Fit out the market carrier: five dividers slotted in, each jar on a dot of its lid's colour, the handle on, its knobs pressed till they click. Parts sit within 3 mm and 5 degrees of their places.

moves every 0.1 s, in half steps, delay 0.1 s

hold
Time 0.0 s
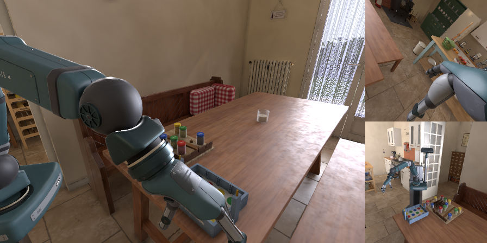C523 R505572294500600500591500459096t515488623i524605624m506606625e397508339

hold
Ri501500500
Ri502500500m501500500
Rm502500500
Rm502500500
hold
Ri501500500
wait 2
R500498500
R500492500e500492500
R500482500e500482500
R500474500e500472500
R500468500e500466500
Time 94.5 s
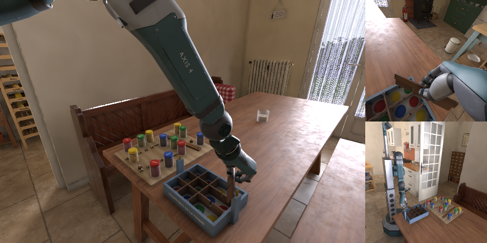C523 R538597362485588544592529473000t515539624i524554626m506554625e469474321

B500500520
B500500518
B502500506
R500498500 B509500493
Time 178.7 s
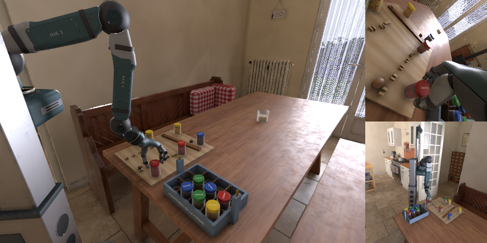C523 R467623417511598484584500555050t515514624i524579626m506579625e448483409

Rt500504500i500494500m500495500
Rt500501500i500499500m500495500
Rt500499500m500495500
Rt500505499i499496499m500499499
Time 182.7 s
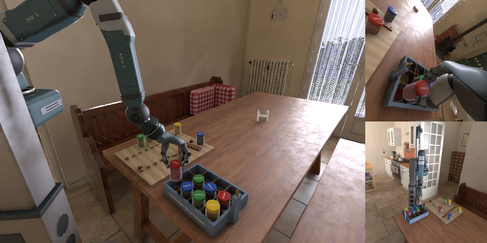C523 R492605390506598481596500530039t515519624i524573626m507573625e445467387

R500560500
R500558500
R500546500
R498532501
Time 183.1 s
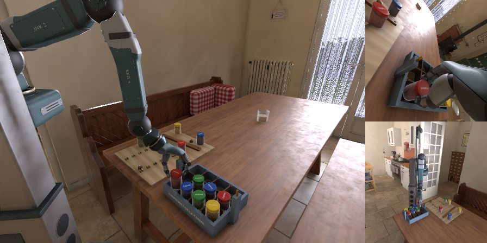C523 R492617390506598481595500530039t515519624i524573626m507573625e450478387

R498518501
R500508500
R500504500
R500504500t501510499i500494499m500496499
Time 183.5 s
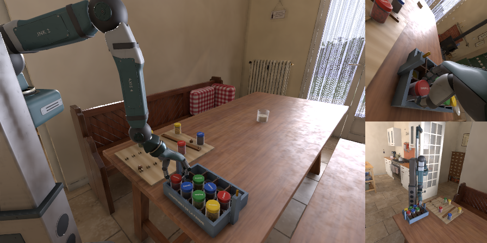C523 R492622390506598481595500530039t515519624i524573626m507573625e452482387

Rt500503500i500498500m500499500
R500502500t500499500i500501500m500501500
Rt500497500i500504500m500504500
Rt500495500i500506500m500506500
Rt501495500i500507500m500506500
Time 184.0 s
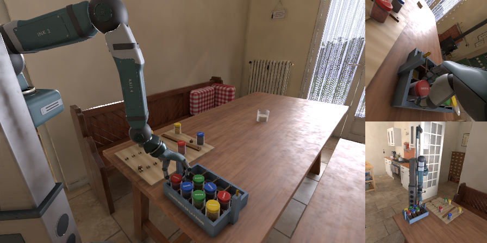C523 R492623390506598481595500530043t515516625i524575626m507574625e452483387

Rt501498500i500504500
hold
Rt500501500i500499500
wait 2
R500486500
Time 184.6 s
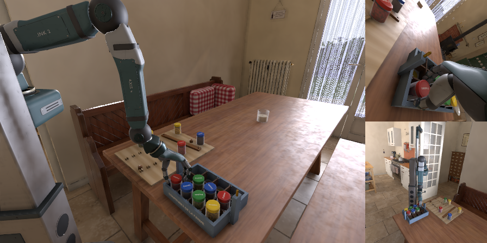C523 R492623390506598481595500530052t515513625i524580626m507580625e452483387

R500472500
R500448500
R503428505
R511416524501496502500
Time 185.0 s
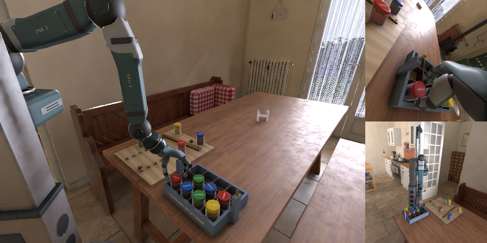C523 R492617390506598481595500530051t515513625i524580626m507580625e450478387

R522420547503492501500
R535448574504490500500
R543478595505488502500
R540498607505486502500
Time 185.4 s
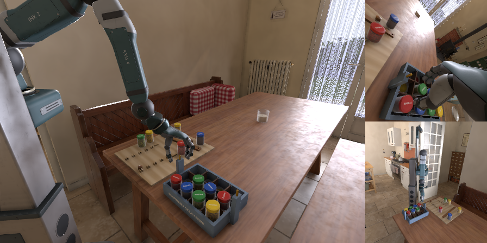C523 R497602399507598483594499534051t515514625i524580626m507580625e443465392

R535506612505486502500
R530506614505486502500
R524506617505486502500
R518506618505486502500
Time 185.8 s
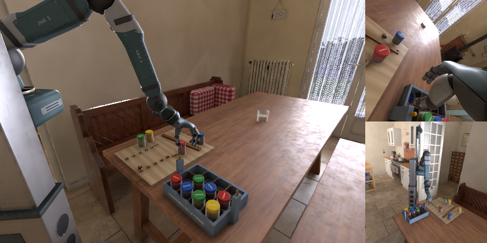C523 R504602421506599487590500544051t515514625i524580626m507580625e443469403

R512506618505486502500
R507506618505486502500
R503506618505486502500
R498506618505488502500
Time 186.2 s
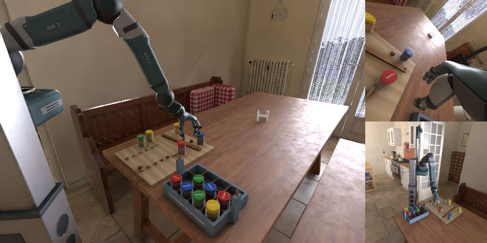C523 R508604445506599491585500552051t515514625i524580626m507580625e442474414

R494506618505488502500
R487506617505488502500
R482504617505488502500
R479504616504486503500
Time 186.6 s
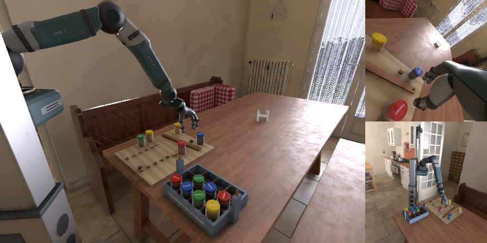C523 R507605470504600495580500560051t515514625i524580626m507580625e439481425

R474506614504488503500
R470506614505488502500
R467504613505488502500
R462504611504488503500
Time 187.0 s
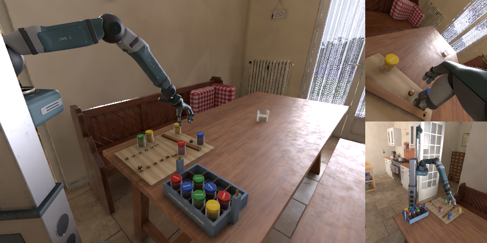C523 R502606493503600497574500567051t515514625i524580626m507580625e435489435

R460506607504488503500
R460506594504490503500
R464508579503492501500
R476514551503494501500
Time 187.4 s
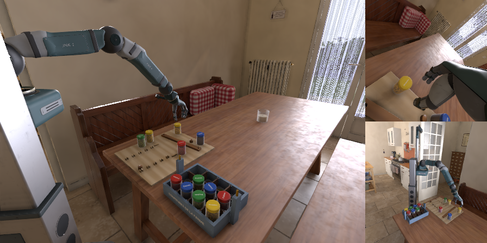C523 R494607515501600499569500573051t515514625i524580626m507580625e430498444

R488520526
R496518506
R498510501
R498504501
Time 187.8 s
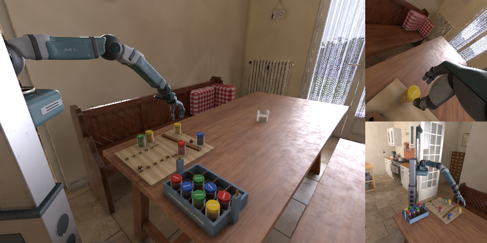C523 R491611522500600500567500574051t515514625i524580626m507580625e428504446

hold
R500502500
hold
hold
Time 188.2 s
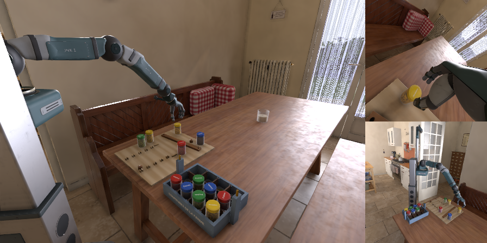C523 R491611522500600500567500574051t515514625i524580626m507580625e428505446

hold
R500506500
R500516500
R500530500
R500540500
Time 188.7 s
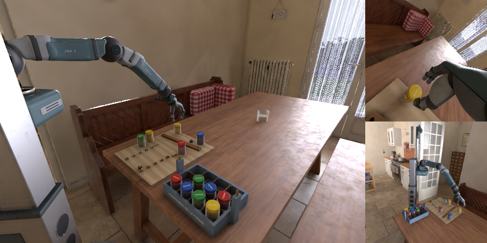C523 R491613522500600500567500574051t515514625i524580626m507580625e428506446

R501538502
R500530500
R500522500
R500516500
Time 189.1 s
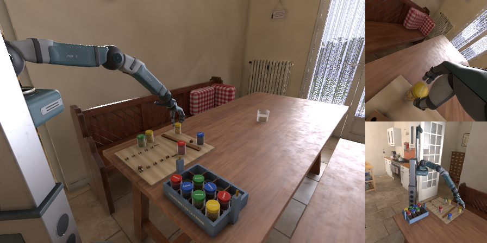C523 R491620522500600500567500574051t515514625i524580626m507580625e427514446

R500508500
R500504500
hold
Rt500505500i500494500m500495500
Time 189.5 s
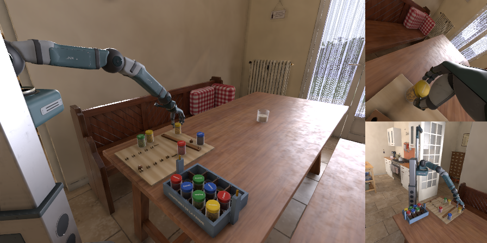C523 R491623522500600500567500574051t515514625i524580626m507580625e427516446

hold
Rt500505500i500494500m500495500
Rt500505500i500493499m500495500
Rt500499500i500498499m500495500
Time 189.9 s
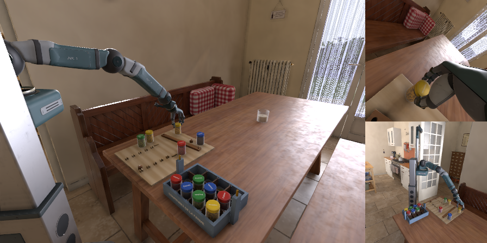C523 R491623522500600500567500574043t515517625i524575626m507575625e427517446

Rt500501500i500497500m500499500
Rt500506499i499496499m500499499
Rt501513498i499494499m500497499
Rt501516497i499492498m500495498
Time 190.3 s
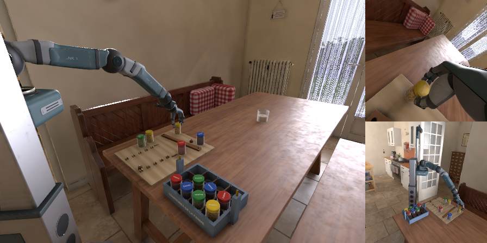C523 R491623522500600500567500574042t515516625i524573626m507573625e427517446

hold
Ri499491499m499494499
hold
hold
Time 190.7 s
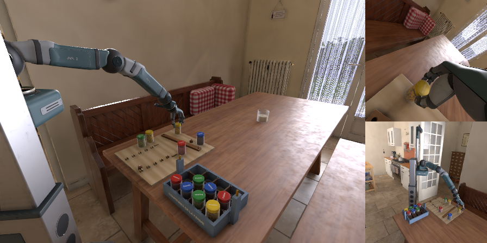C523 R491623522500600500567500574039t515518624i524573626m506573625e427517446

R500486500
R501472497
R505448491500502500500
R511434477500504500500
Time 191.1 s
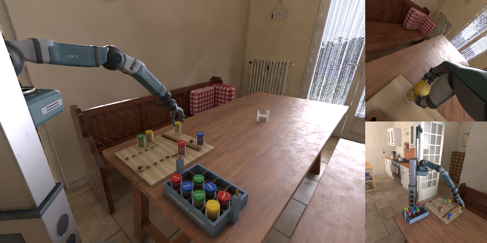C523 R491619522500600500567500574039t515518624i524573626m506573625e428513446

R526440448500508500500
R539458419498514501500
R546474401498516501500
R545482395500518500500
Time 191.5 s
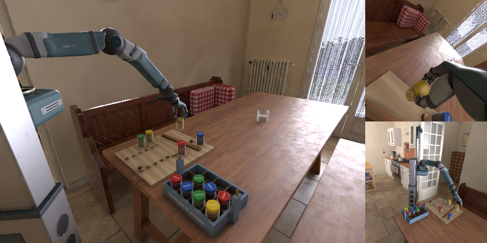C523 R497608510500600500572500569039t515518624i524573626m506573625e431498443

R541484390500518500500
R538484389498518501500
R534484389498518501500
R530484386500518500500
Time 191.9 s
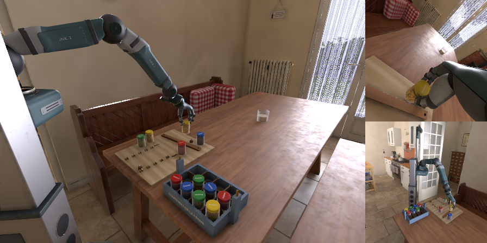C523 R505605487500600500581500559039t515518624i524573626m506573625e436488433

R525484384500518500500
R522484383498518501500
R516484384498518501500
R512484384500520500500
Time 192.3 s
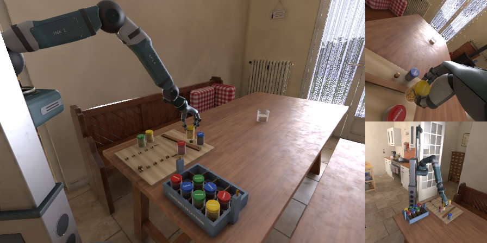C523 R510602464500600500588500548039t515518624i524573626m506573625e440480423

R507482384500520500500
R504482383498520501500
R499484381498520501500
R493484382498520501500
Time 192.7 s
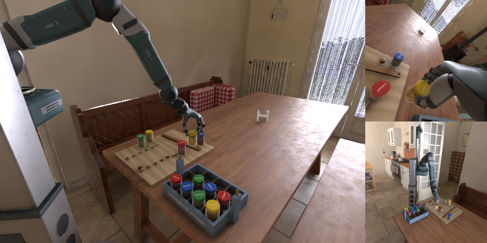C523 R511599440500600500594500535039t515518624i524573626m506573625e442472412

R489482383500520500500
R483482384500520500500
R477482385498520501500
R475486390498520501500
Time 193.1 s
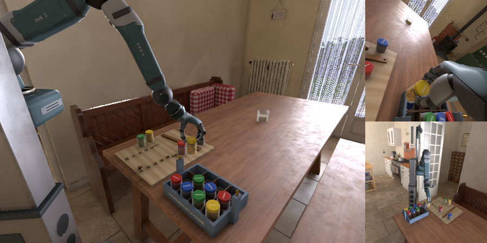C523 R508595416500600500598499521039t515518624i524573626m506573625e442465400

R478510411500518500500
R484536437500512500500
R493542466498506501500
R498534486
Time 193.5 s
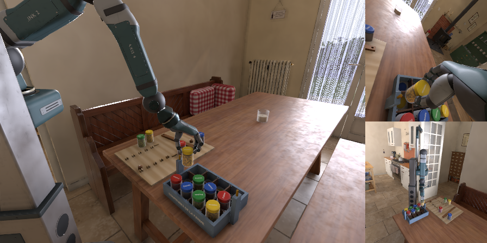C523 R504599400500600500600500510039t515518624i524573626m506573625e443464391

R498520496
R499510498
hold
R500502500
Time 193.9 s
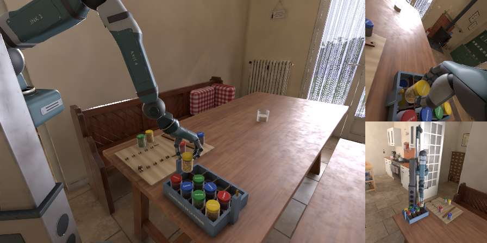C523 R504603399500600500600500510039t515518624i524573626m506573625e445468390

hold
hold
hold
R500508500
R500522500
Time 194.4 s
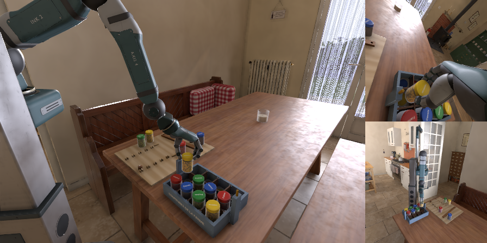C523 R504603399500600500600500510039t515518624i524573626m506573625e445468390

R500540500
R500552500
R501558502
R500558500t500514498i499491498m501494498
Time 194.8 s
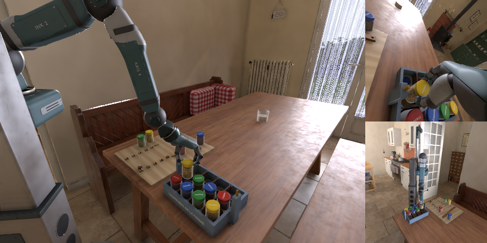C523 R504612399500600500600500510039t515518624i524573626m506573625e448474390

R500546500
R500530500
R500516500
R500508500
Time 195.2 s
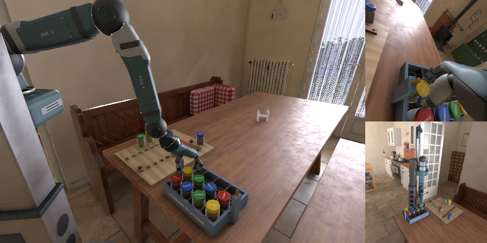C523 R504621400500600500600500510039t514518624i524572626m507572625e452483391

R500504500
R498504501t501511499i499494499m500496499
Rt500504500i500498500m500499500
Rt500499500i500501500m500501500
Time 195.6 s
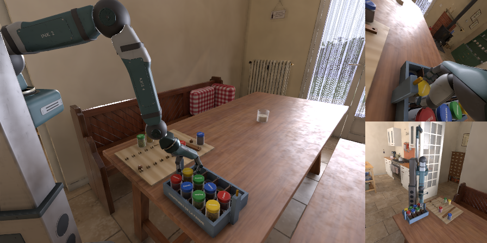C523 R504622400500600500600500510040t514518625i524572626m507572625e452485391

Rt500497500i500503500m500503500
Rt500495500i500505500m500505500
Rt501495500i500508500m500507500
Rt501498500i500506500m500505500
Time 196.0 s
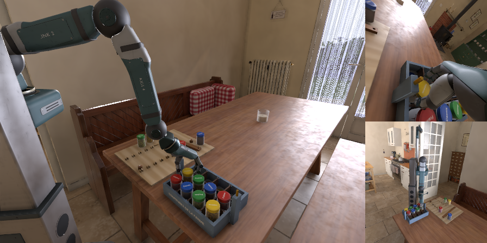C523 R504622400500600500600500510047t514514625i524576626m507576625e452485391

Rt501500500i500503500m499502500
hold
Rt500501500
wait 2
R500488500
R500472500
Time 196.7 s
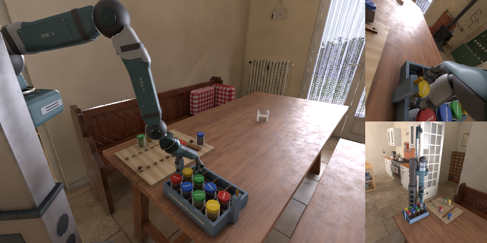C523 R504622400500600500600500510052t515513625i524581626m506580625e452485391

R500448500
R504428505
R516416524502496499500
R528420549503494501500
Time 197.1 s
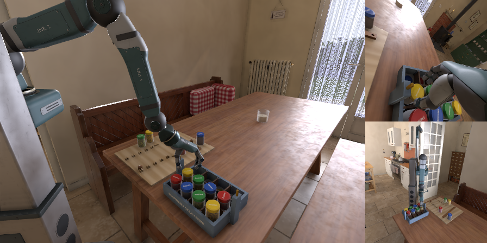C523 R504613400500600500600500510052t515513625i524580626m506580625e449476391

R539450574503490501500
R549482594503488501500
R550502605504488500500
R545508609504488500500
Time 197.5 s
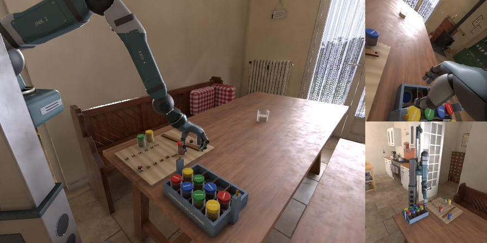C523 R512602414500600502599500516052t515513625i524580626m506580625e446470397

R537510611504486500500
R533510613504486500500
R527510613504488500500
R523510615504488500500
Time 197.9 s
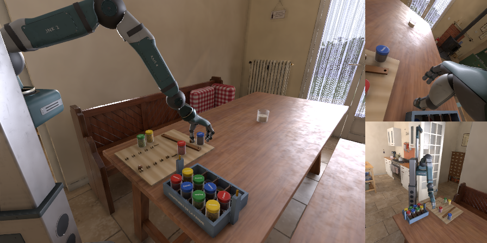C523 R520604436499600504597500525052t515513625i524580626m506580625e447479408

R519508615504488500500
R514508615504488500500
R511508617504488500500
R507510614504488500500
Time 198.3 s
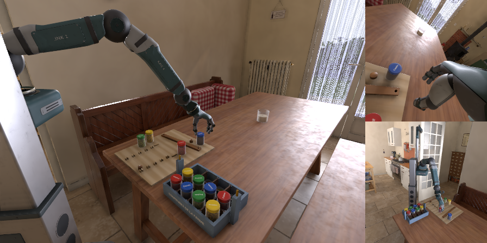C523 R525605460497600507594500534052t515513625i524580626m506580625e446489418

R502510603504490500500
R500510584503492501500
R499514554
R498520528502498499500
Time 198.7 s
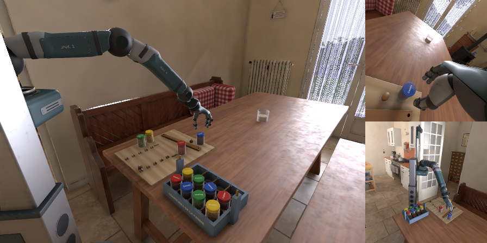C523 R526608481496600508591501540052t515513625i524580626m506580625e444501426

R498518510
R499512503
hold
R500502500
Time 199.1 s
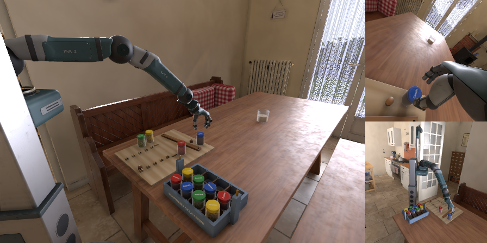C523 R525611485496600509591500541052t515513625i524580626m506580625e443506428

hold
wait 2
R500508500
R500518500
R498532501
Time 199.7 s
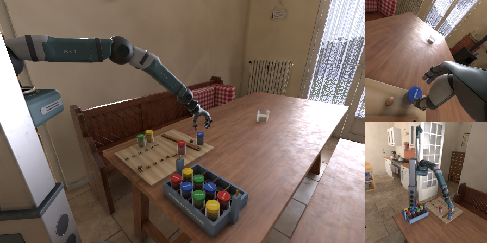C523 R525612485496600509591500541052t515513625i524580626m506580625e443507428

R498538501
R497538499
R498532501
R500524500
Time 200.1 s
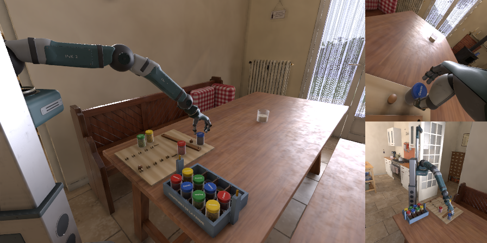C523 R525619485496600509591500541052t515513625i524580626m506580625e443514428

R500516500
R500508500
hold
hold
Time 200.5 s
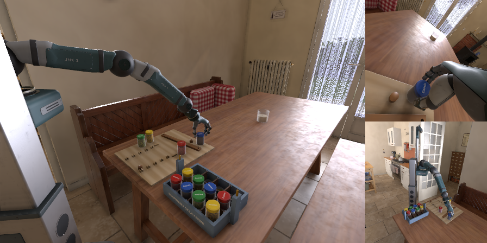C523 R525623485496600509591500541052t515513625i524580626m506580625e443518428

Rt500505500i500494500m500495500
hold
Rt500505500i500494500m500495500
Rt500505500i499492500m500495500
Rm500495500
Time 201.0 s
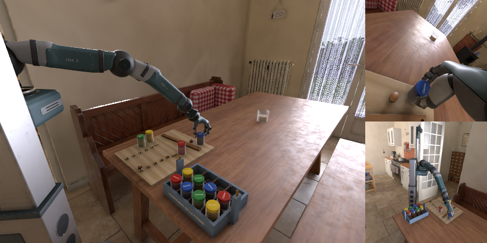C523 R525623485496600509591500541043t515517625i524575626m506575625e443518428

Rt500501499i500497499m500499499
Rt501507499i500496499m500499499
Rt501513497i499494498m500497498
Rt501516497i499493498m500495498
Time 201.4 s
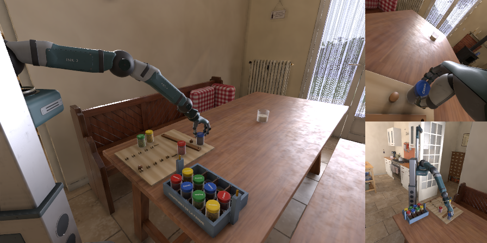C523 R525623485496600509591500541040t515518624i524573626m506573625e443518428

Rt501514498m500495499
Rt501514498i499491498m500494499
hold
hold
R500488500
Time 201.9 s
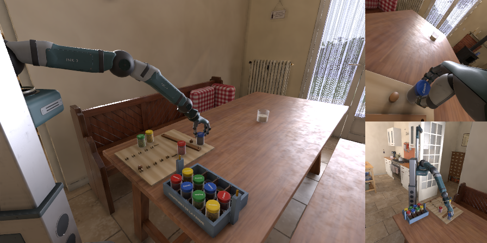C523 R525623485496600509591500541039t515519624i524573625m506573625e443518428

R499476498
R501458488
R502450471500504500500
R505454440500508500500
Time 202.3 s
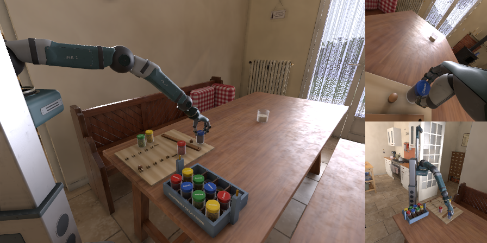C523 R525619484496600509591500541039t515519624i524573625m506573625e443512428

R505468412500512500500
R502478397500514500500
R499480394499516503500
R496480393499516503500
